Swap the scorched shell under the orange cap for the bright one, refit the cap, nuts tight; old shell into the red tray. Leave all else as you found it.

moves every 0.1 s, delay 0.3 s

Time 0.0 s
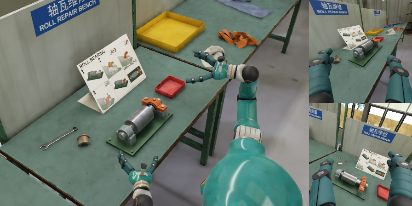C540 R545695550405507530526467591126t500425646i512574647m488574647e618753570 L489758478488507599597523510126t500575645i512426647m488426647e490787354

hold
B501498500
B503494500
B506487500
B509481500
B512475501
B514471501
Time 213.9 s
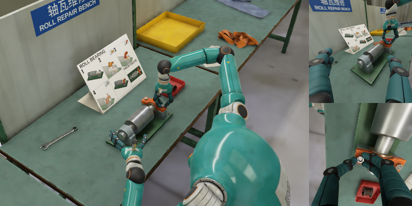C540 R516780588500600500407500537008t500485645i512510647m488510646e589712602 L478758509482507598596523516126t500575645i512426647m488426647e486787384

R500500500500557500500t500508497i500494498m500496498
R500500500500557500500m500495498e500502501
R500500500500557501500t500509497i500493498
R500500501500557501500m500494498
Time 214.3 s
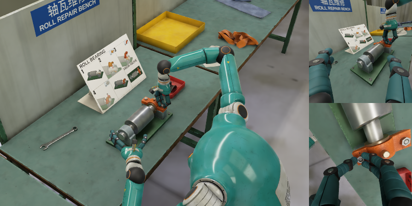C540 R516780588500600500460500592008t500485645i512510647m488510646e589711602 L478758509482507598596523516126t500575645i512426647m488426647e486787384

R500499500500557500500
R500500500500557500500i500494497
R500500500500557500500
R500500500500557500500
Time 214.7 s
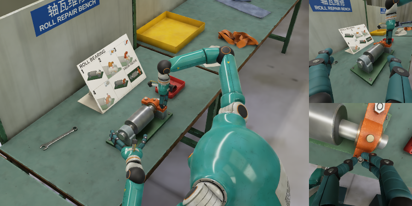C540 R516780588500600500542500591007t500485646i512509647m488510646e589712602 L478758509482507598596523516126t500575645i512426647m488426647e486787384

R500500500500557500500
R500500500500557500500e501504502
R500499500500557500500
R501500500500558500500
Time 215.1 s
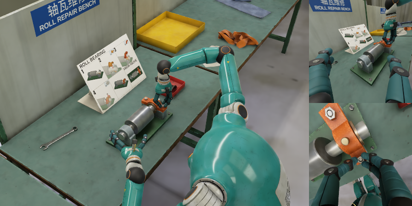C540 R516780588500600500596500529007t500485646i512509647m488509646e589711602 L478758509482507598596523516126t500575645i512426647m488426647e486787384

R500499500500558501500
R500500500500557501500
R500500500500557500500
R500499500500557500500
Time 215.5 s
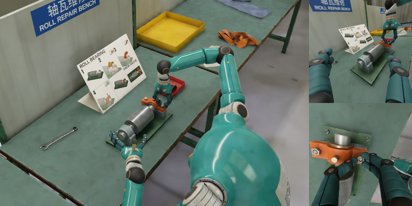C540 R516780589500600500585500447007t500485646i512510647m488510646e589712602 L478758509482507598596523516126t500575645i512426647m488426647e486787384

R500499500500557500500
R500500500500557500500
R500499499500557500500
R500499499500558501500
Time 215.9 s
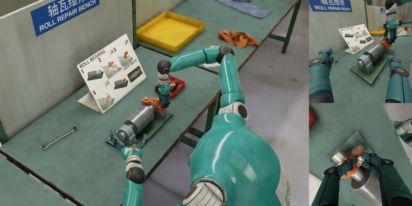C540 R516780589500600500516500401007t500486646i512509647m488510646e589711602 L478758509482507598596523516126t500575645i512426647m488426647e486787384

R500499500500553501500
R500500500500534500500
hold
R499499500500502500500
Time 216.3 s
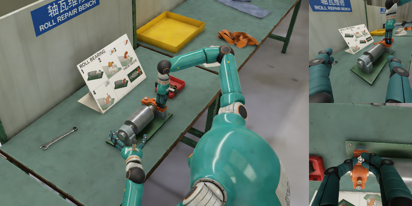C540 R516780589500600500438500421007t500486646i512509647m488510646e589711602 L478758509482507598596523516126t500575645i512426647m488426647e486787384

hold
Rt500506497i500496498m500496498
Rt500502499i500498499m500499499
R500498500500499500500t500499500i500501500m500501500
R500496500500493500500t500498500i500502500m500503500
R500496500500483500500t500497500i500504500m500504500
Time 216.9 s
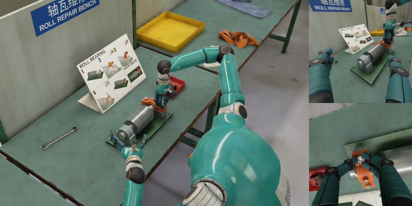C540 R516780588500600500430500429007t500485645i512510647m488509646e589711601 L478758509482507598596523516126t500575645i512426647m488426647e486787384

R500498500500465500500t500495500i500506500m500506500
R500500500500449499500t500498500i500506500m500505500
R500500500500442499500m500504501e500502501
R500500500500440500500
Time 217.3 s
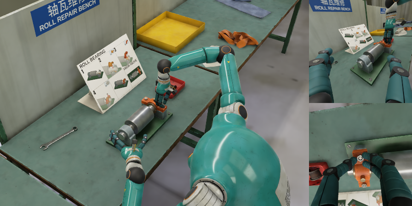C540 R516779588500600500453500412014t500482646i512513647m488513646e589711601 L478758509482507598596523516126t500575645i512426647m488426647e486787384

R501501501500440500500
R500500500500440500500
R500500500500440499500
R500500500500439499500
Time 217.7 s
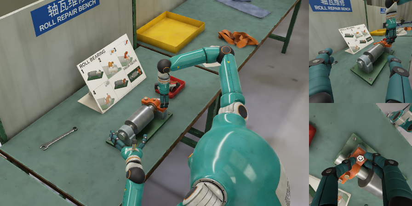C540 R516779589500600500537500407019t500481646i512517647m488517647e589711602 L478758509482507598596523516126t500575645i512426647m488426647e486787384

R500500500500440500500
R500500500500440500500
R500500500500440500500
R500500500500440500500e499503501
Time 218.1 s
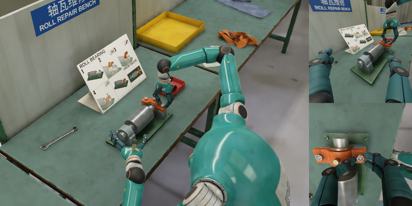C540 R516779588500600500596500471019t500481646i512517647m488517647e589711602 L478758509482507598596523516126t500575645i512426647m488426647e486787384

R500500500500440500500
R500500500500440500500
R500499500500440500500
R500500500500440500500
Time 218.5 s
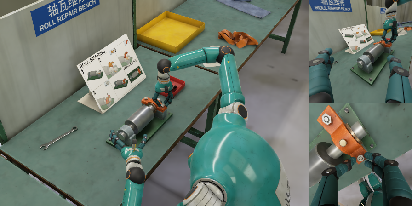C540 R516779589500600500583500556019t500481646i512517647m488517647e589712602 L478758509482507598596523516126t500575645i512426647m488426647e486787384

R500500500500440500500
R500500500500440500500
R500500500500440500500
R500500500500439500500
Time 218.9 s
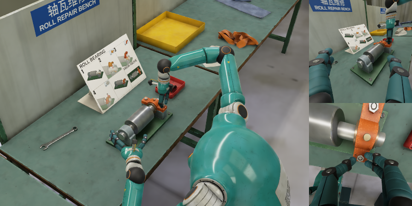C540 R516779589500600500508500600019t500481646i512517647m488517647e589711602 L478758509482507598596523516126t500575645i512426647m488426647e486787384

R500501500501440500500e500503501
R500503500501443500500
R500504500500454499500
R500503500500468499500
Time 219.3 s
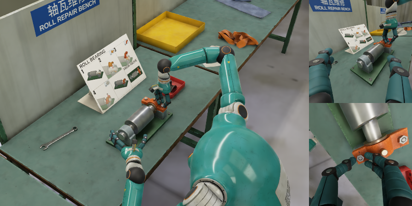C540 R516779588499600500427500569019t500481646i512517647m488517647e589712602 L478758509482507598596523516126t500575645i512426647m488426647e486787384

R500502500500484500500
R500501500500495500500
Rm500501500
R500500500
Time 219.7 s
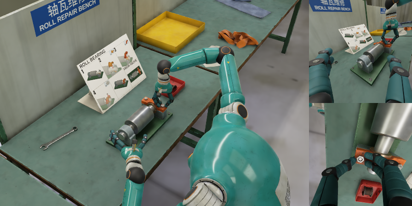C540 R516780588500600500403500526019t500481646i512517647m488517647e589712602 L478758509482507598596523516126t500575645i512426647m488426647e486787384

Rt500504500i500496500m500496500
Rt500505500i500495500m500495500
Rt500505500i500495500m500495500
Rt500500499i500495500m500495500
Rt500499500i500495500m500495500
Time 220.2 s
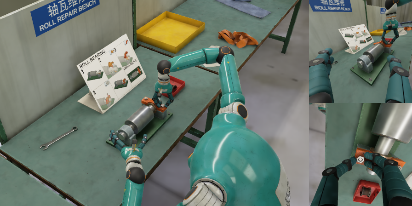C540 R516780588500600500403500525014t500484646i512515647m488514647e589712602 L478758509482507598596523516126t500575645i512426647m488426647e486787384

Ri500499500m500494500
Rt500503499i500499499m500499499
Rt500507497i500497498m500498498
R500500500500501500500t500508497i500496498m500498498
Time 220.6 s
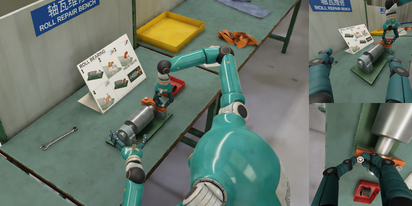C540 R516780588500600500403500525010t500483646i512511647m488509647e589712602 L478758509482507598596523516126t500575645i512426647m488426647e486787384

R500500500500508500500m500497499
R500500500500518500500m500497499
R500500500500535501500
R500500500500549501500m500496498
R500500500500555500500i500495498
